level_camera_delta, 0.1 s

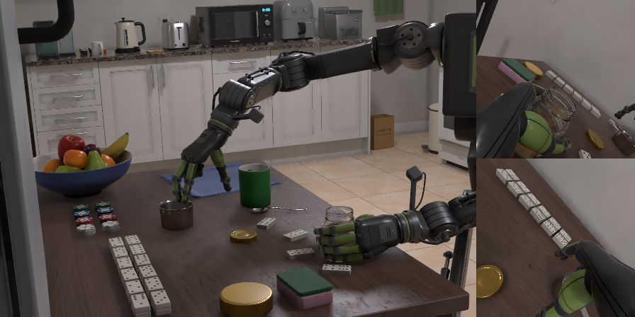R -90 413 1409, 1 100 1, -83 1 -56, 96, tips 15 -12 123, 23 105 125, 6 106 125, -10 41 66, -21 39 60. L 154 459 1252, -88 20 44, 47 13 87, 43, tips 15 -12 126, 21 -74 124, 4 -66 126, -12 -72 122, -28 -79 109. Camera 507, -1 24 97, 100 4 0

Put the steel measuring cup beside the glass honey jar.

R483500513500519500500t500500500i500501500m500500500r500500500l499500500 L500500500501500500485t500467496i499517498m500508497r501507498l502504500
